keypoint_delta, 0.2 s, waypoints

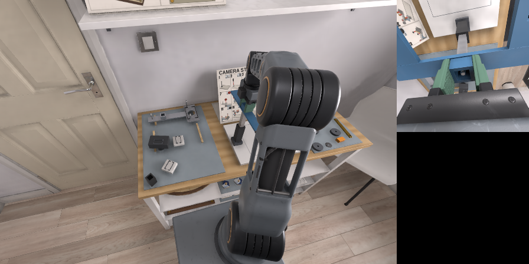R 201 468 535, 0 100 0, 24 0 -97, 32. Base. Head -15 50. Camera 737, 0 77 64, 100 0 0

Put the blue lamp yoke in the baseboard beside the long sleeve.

R497504499506500497504500506 B500500500 E500500
